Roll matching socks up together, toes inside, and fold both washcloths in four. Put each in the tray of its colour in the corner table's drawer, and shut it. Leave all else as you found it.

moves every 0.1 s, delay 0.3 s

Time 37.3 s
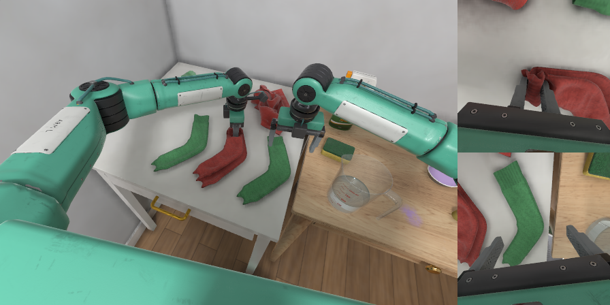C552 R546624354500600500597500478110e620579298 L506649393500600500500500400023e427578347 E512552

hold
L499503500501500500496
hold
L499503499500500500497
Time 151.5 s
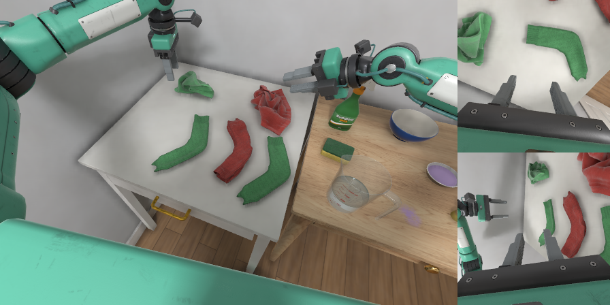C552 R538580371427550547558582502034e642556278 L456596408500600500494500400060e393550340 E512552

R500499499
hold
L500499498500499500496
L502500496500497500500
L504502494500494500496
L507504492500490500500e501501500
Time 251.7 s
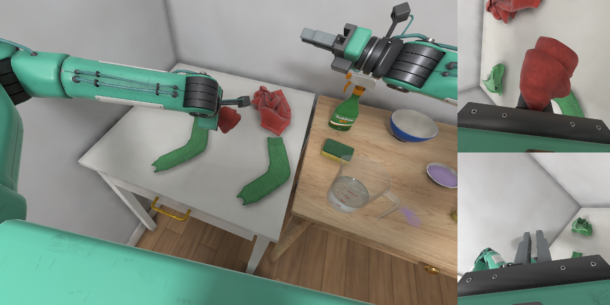C552 R542553377422500563548564560010e645546272 L490615377511579560485561422008e393553341 E512552

L489530480503495500500
L490527482502496499500e501518498
L492525485502497499500e502514499
L495522487502498500500e502516499
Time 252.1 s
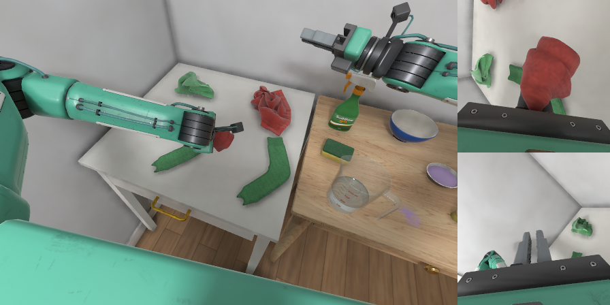C552 R542553377422500563548564560010e645546272 L484628370507577564491564424008e392561339 E512552

L497519488e502515499
L498514491e502511499
L499511493e502507500
L499508493e502505500
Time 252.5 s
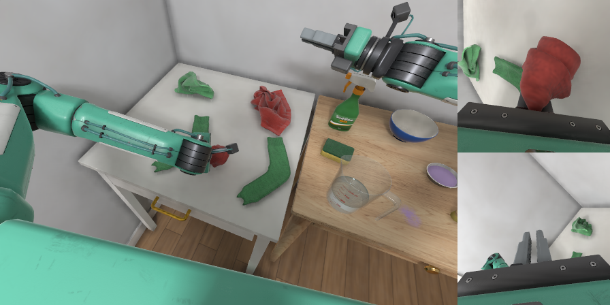C552 R542553377422500563548564560010e645546272 L481639363504574567495567426008e392569339 E512552

L499507491
L500505490
L500504490
L499502491
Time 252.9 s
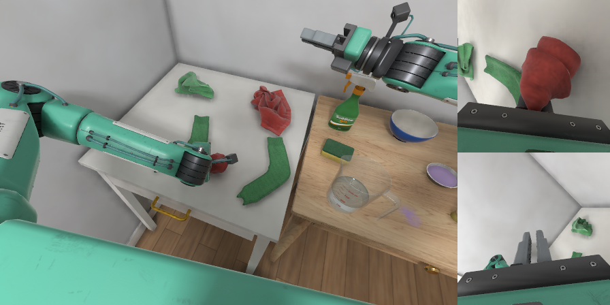C552 R542553377422500563548564560010e645546272 L480645360504574567495567426008e393572338 E512552

L499502492
L500501493
L500501494
hold
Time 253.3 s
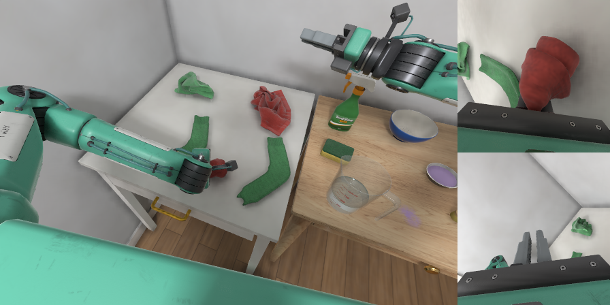C552 R542553377422500563548564560010e645546272 L480647356504574567495567426008e393575338 E512552

hold
hold
hold
hold
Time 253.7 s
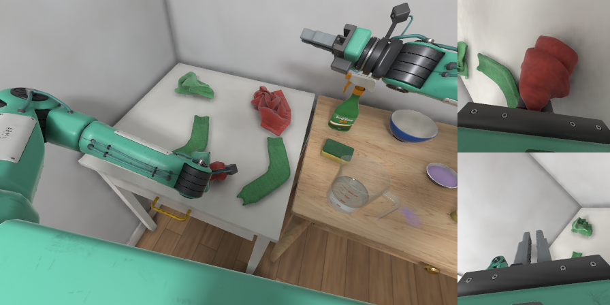C552 R542553377422500563548564560010e645546272 L480648354504574567495567426008e393576338 E512552

L500499500
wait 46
L499498499500500500526
L499496500
L500495500
L500497497
hold
L499498499
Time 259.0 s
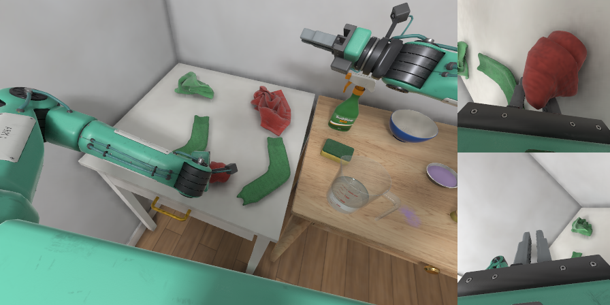C552 R542553377422500563548564560010e645546272 L480647355504574567495567426033e393575338 E512552

L496500500
L493501500500499499500
L489497501499499499500
L486491502498499499500
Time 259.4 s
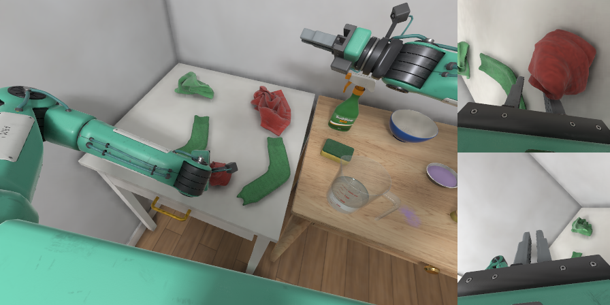C552 R542553377422500563548564560010e645546272 L480646354504574567495567426034e393575338 E512552

L486484504496498498500e482483493
L487480505494496497500e482480493
L490476507493496496500e483480492
L492475508492495496500e486481493
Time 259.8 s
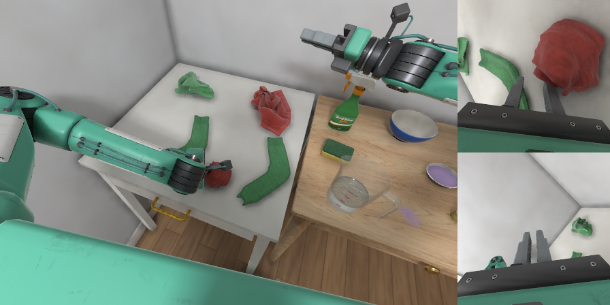C552 R542553377422500563548564560010e645546272 L476645355504575566497566425034e388573336 E512552

L494476509492494496500
L495478511491493496500
L496482514489491497500
L496485517488489497500
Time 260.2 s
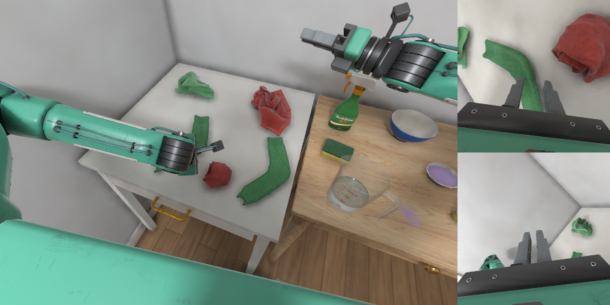C552 R542553377422500563548564560010e645546272 L471636358504581558505558418034e381565333 E512552

L497488518488488497500
L497489518489488497500
R500499498 L497489518489488498500
L497489518488488498500
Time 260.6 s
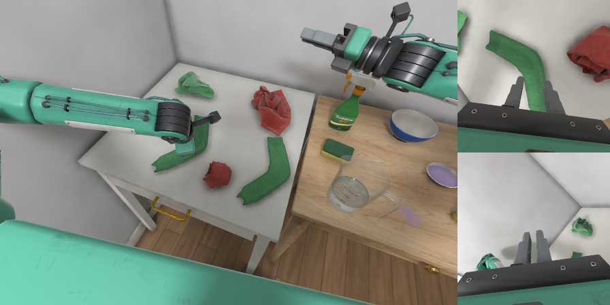C552 R542553378422500563548564560010e645546272 L470628365502589545518544412034e379559332 E512552

L498489517488489498500
L498489517488489498500e511493508
L498489518489488497500
L499489517489488497500
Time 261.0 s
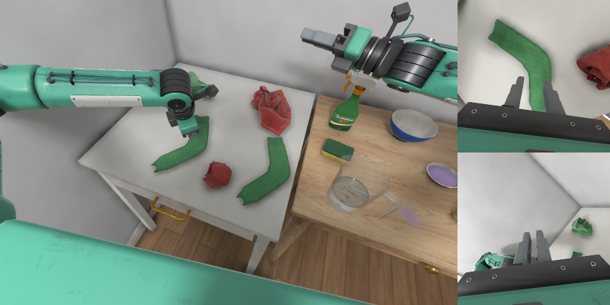C552 R542553377422500563548564560010e646546272 L469623373499596528536527411034e381556333 E512552

L499490515490490498500
L499491512492492498500
L499493509494494499500
L499495506496495499500
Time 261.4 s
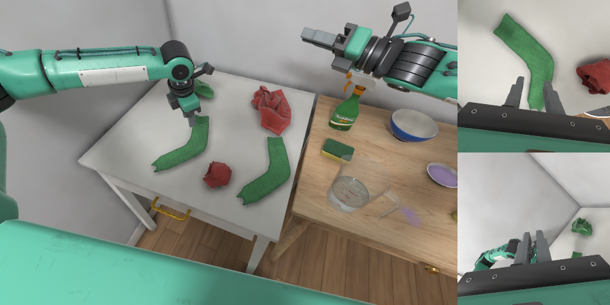C552 R542553377422500563548564560010e645545272 L468619380499599511551510415034e385554336 E512552

hold
L499499500499499500500
hold
hold
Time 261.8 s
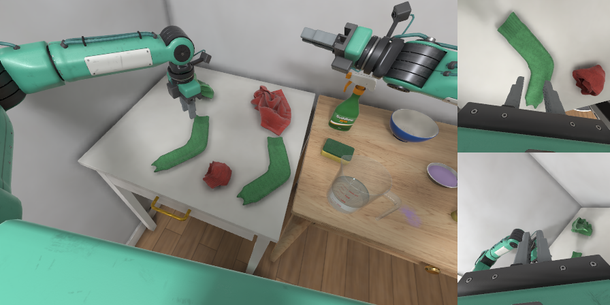C552 R542553377422500563548564560010e645545272 L468616385500600501560500420034e388554338 E512552

R502499498505500496540 L500500500500498500516
R503499497510500491540 L500500501501495500500
R506498496515500487540 L501501502501492500500
R507497495519499483540 L501502502500490500500
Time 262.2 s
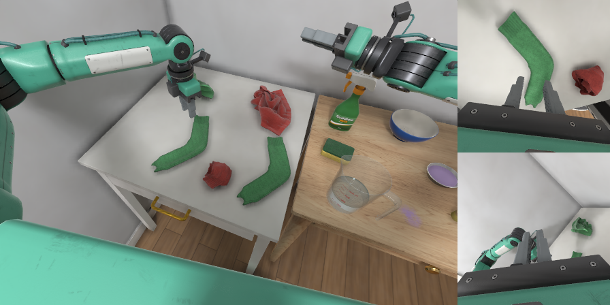C552 R542553377422500563548564560010e646545272 L468616385500600500560499420034e388554338 E512552

R510496494525499478524 L501503503500486500500
R511496493530499475500 L501503504500484500500
R512496492531498473500 L501503505500483500500e507501504
R512496492531498473500 L501503505500483500500e506499503
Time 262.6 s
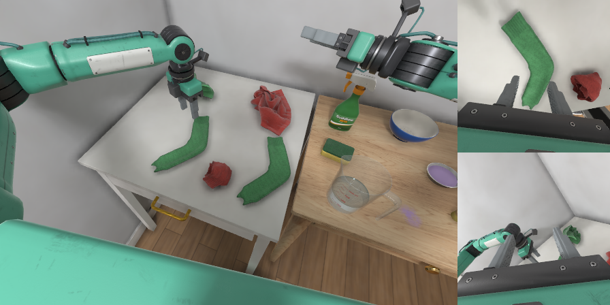C552 R544552376422502563558541571077e647544270 L468617386500600500568500427050e389554338 E512552

R512496492532498473500 L500503505501483500500
R512497492532497473500 L501504505501483500500
R512495493531497473500 L501504505500483500500
R513496493531497473500 L501504505500482500500
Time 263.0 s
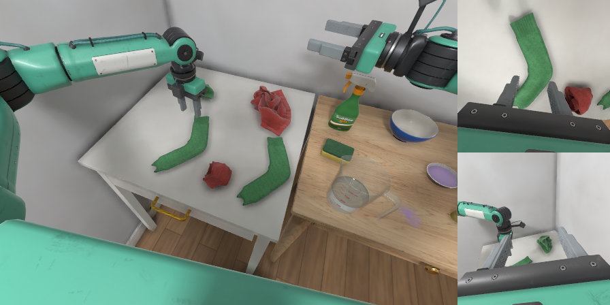C552 R549551373422505562561483578080e649542265 L468619389500600500584499446050e390555339 E512552

R512496493532496473500 L501504504500482500500
R512496493532495474500 L501503504500483500500
R512497493531495474500 L501503505501483500500
R512497493531495473500 L501503505501483500500
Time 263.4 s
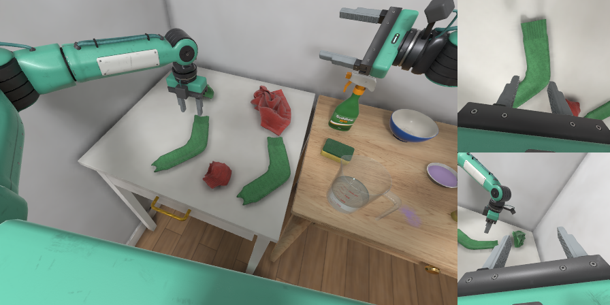C552 R554550370422508562539429559080e651541260 L469621391500600500595500470050e392556340 E512552

R512496493532495473500e504504492 L501504505500483500500e506500504
R511496493532495474500e503505493 L500504505500483500500
R510497494531495474500 L501503505500483500500
R508498495531494473500 L501504504500483500500
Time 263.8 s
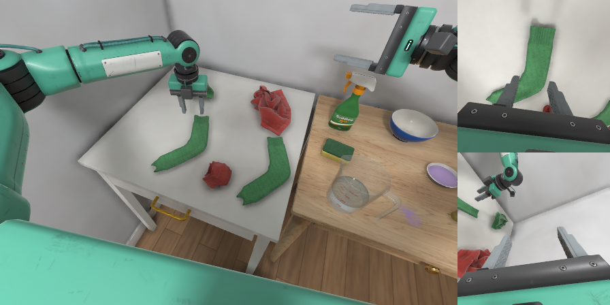C552 R560548368421512560501402520080e653544255 L470623393500600500600500495050e394557341 E512552

R506498496531494472500 L501504505501483500500
R505499496531495472500 L500504505501483500500
R504500496530495472500 L500503505500483500500
R504500497530494472500 L501503505500483500500
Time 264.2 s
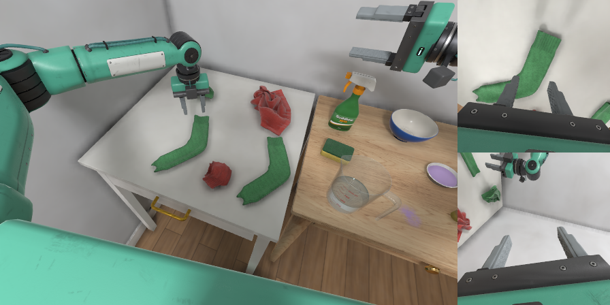C552 R564548366422515560462411473080e654546252 L470625396500600500598500520050e396558342 E512552

R504500498530493472500 L502504505500483500500
R504501497529493471500 L501504505501483500500
R504500497529493471500 L500504505501483500500e507501503
R503499497529492471500 L500504504500483500500e506500502
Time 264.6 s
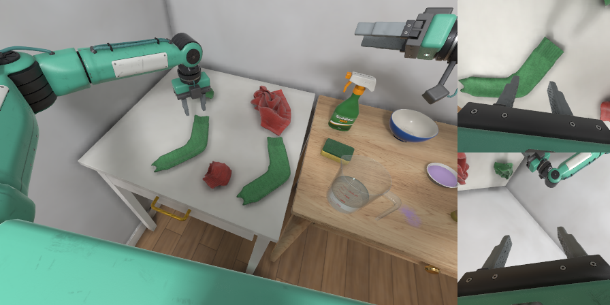C552 R567548365425521562436454438080e655547250 L471627398500600500590500544050e398559343 E512552

R503500497528491471500 L500505504500483500500
R504500497528490470500 L500507504500483500500
R504500497527490470500e499501502 L500507504501483500500
R504500497527490470500 L500508504501482500500
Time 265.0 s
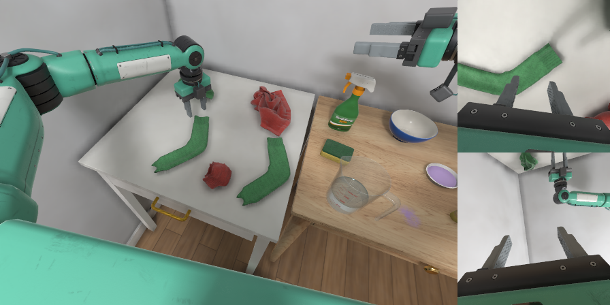C552 R568549364428526564437514424080e655549249 L471629401500600500575500566050e400560343 E512552

R504499497527489470500 L500508503500483500500
R504500497526488470500 L500507504500483500500
R504500497526487470500 L500508504500483500500e507503502
R504500497526487469500 L500509504501483499500e506503502
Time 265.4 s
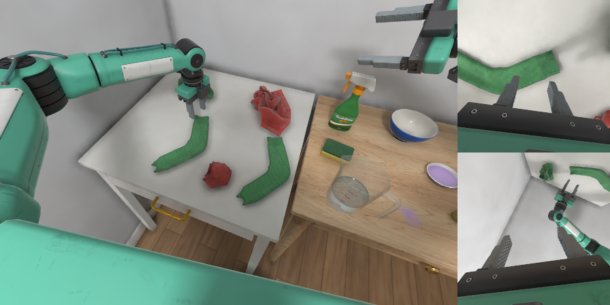C552 R570549363432532566466566433080e655550248 L471632403499600500556500583050e401562344 E512552

R504500497525487469500 L500511503501483500500
R503499497524486470500 L499515502500484500500
R503500498521487474500e499500503 L499518502500487500500
R502500498518490478500 L499518502500490500500
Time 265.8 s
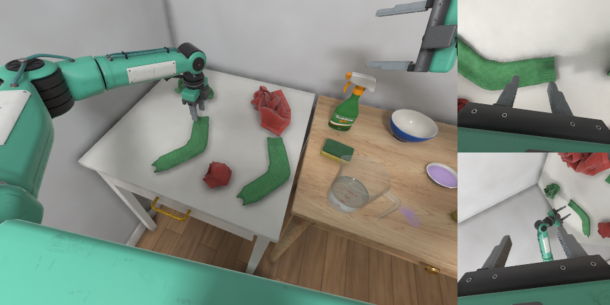C552 R573550362435537567513592462080e656551248 L472637405500600500533500594050e403564344 E512552

R502499498514493483500 L500516500501493500500
R501499498509495488500 L500513499501495500500
R500499498505497494500 L499506499
hold
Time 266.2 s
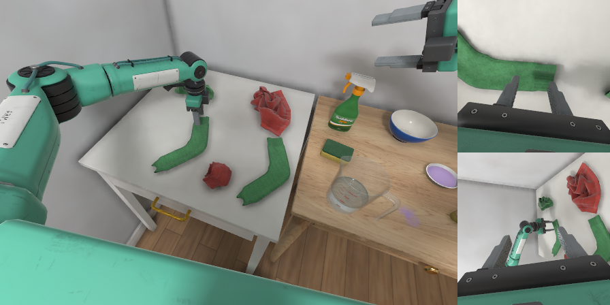C552 R574550362439541567553585496080e656551248 L472644406499600500514500599050e406568344 E512552

R499499499500500500500
hold
L500499499
L500500499
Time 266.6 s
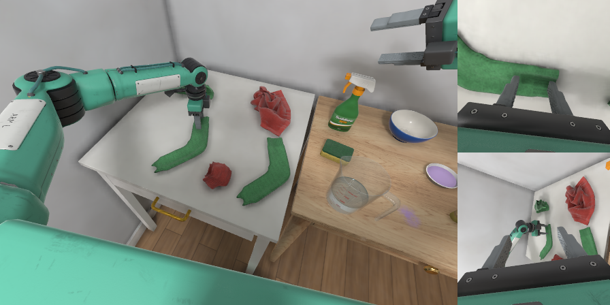C552 R575550361440542568562578506080e656552247 L471648406499600500509500600050e406570344 E512552

L500502499
L499503499
L499503499
L499502499
L500502499
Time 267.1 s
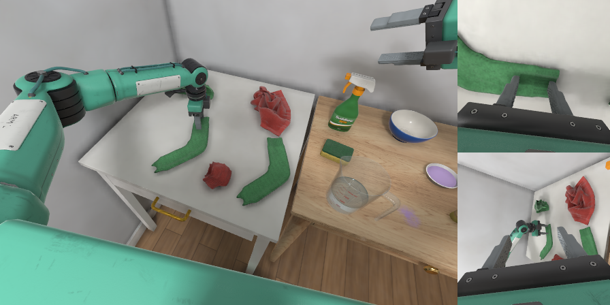C552 R575550361440542568562578506080e656552248 L472649406499600500509500600050e406570344 E512552

L500502500
L499502500
L499502499
L499502499
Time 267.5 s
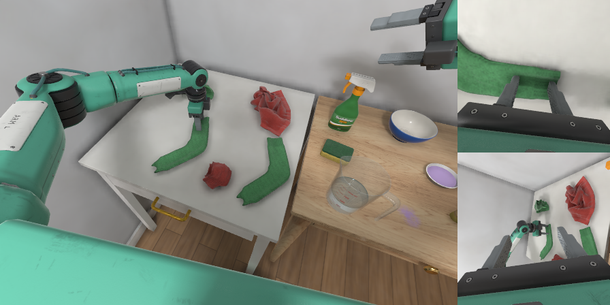C552 R575550361440542568562578506080e656552248 L472650406499600500510500600050e406571344 E512552

L499502499
L499503499
hold
hold
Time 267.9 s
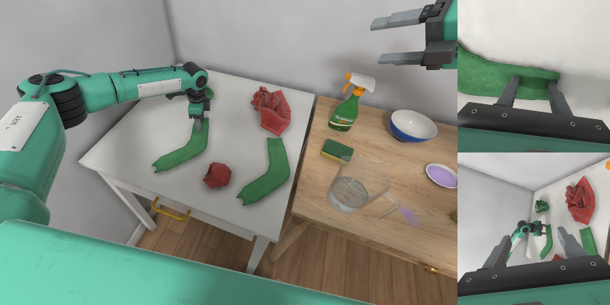C552 R575550361440542568562578506080e656552248 L472651406499600501510500600050e407572344 E512552

hold
L499503499500500500495
hold
L499502499500500500495
L499502499500500500495
L499503499500500500495
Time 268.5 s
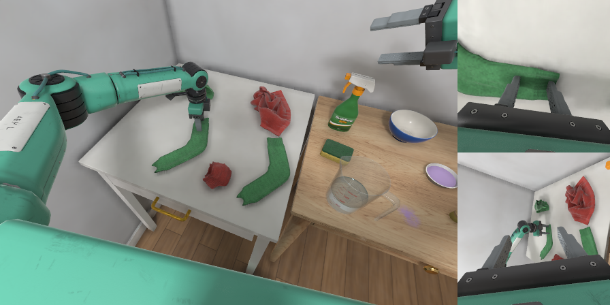C552 R575550362440542568562578506080e656552248 L472651407500600501510499600045e407572345 E512552

L499503499500500500495
L499502498500500500495
L499502498500500500495
L499503499500500500495
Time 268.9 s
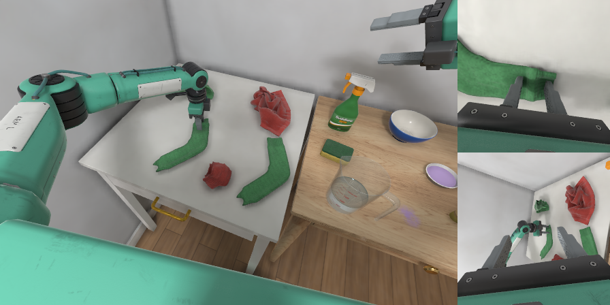C552 R575550362440542568562578506080e656552248 L472651407500600501510499600036e407572345 E512552

L499503499499500500495
L499502499499500500495
hold
L499503498500500500495
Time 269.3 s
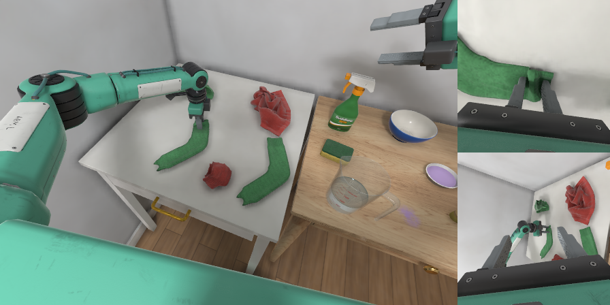C552 R575550362440542568562578506080e656552248 L472651407500600501510499600026e407572345 E512552

hold
L498502498500500500495
hold
L499503499500500500496
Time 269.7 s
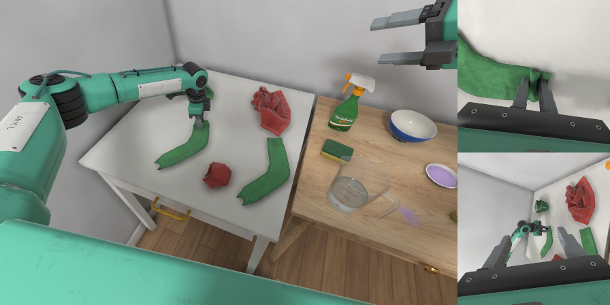C552 R575550361440542568562578506080e656552248 L472651407500600500510500600018e407572345 E512552

hold
L499503499500500500497
hold
L499503498499500500497
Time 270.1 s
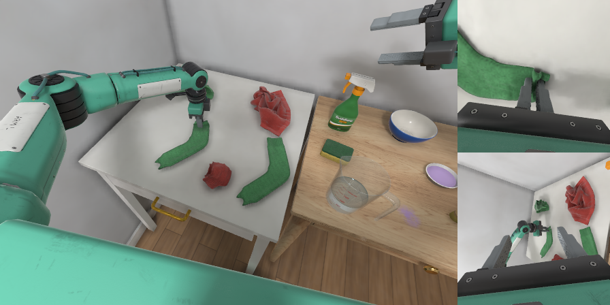C552 R575550361440542568562578506080e656552248 L472651407500600501510499600009e407572345 E512552

hold
hold
L499502498500500500504
hold
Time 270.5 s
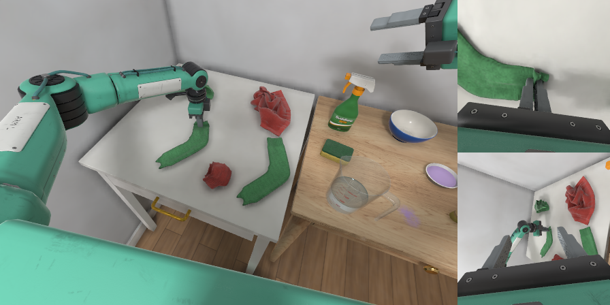C552 R575550362440542568562578506080e656552248 L472651407500600500510500600004e407572345 E512552

hold
L499503498
hold
hold
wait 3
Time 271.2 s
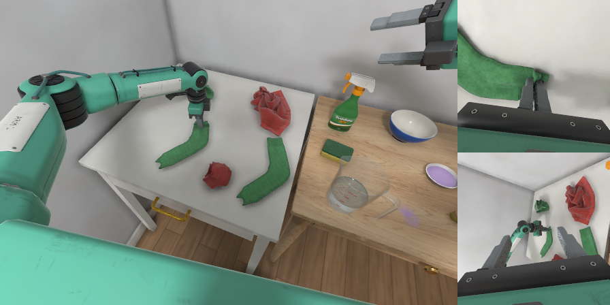C552 R575550361440542568562578506080e656552248 L472651407500600500510500600004e407572344 E512552

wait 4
L499496497
L499489496
L500479496
L502470494
L503461492
L503457491
L502454491e495478501
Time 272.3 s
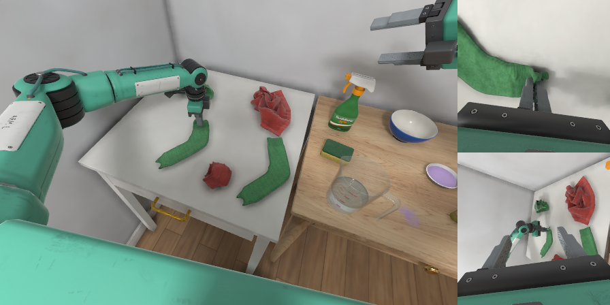C552 R575550361440542568562578506080e656551248 L472647405500600500510500600004e405570344 E512552

Re499498502 L503454491500501500500
L504454490501502500500
R500498499 L506454488502502500500
L507456487504502500500
